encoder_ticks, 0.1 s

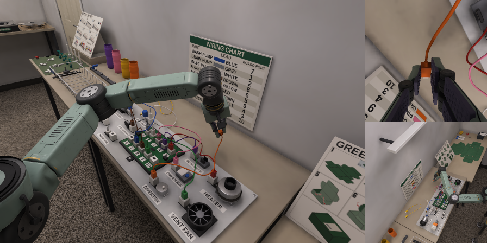R joints -41 100 76 90 100 90 75, 860 -34 978, 41 4 -91, -76 57 -32, 15. Torso joints 620. Base. Camera 322 -409 1450, 56 61 -57, 75 -66 3
1578,3187,2914,3073,3184,3067,2907,15,620,0,0,2048

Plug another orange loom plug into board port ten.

1564,3187,2893,3085,3182,3068,2800,0,620,0,0,2048
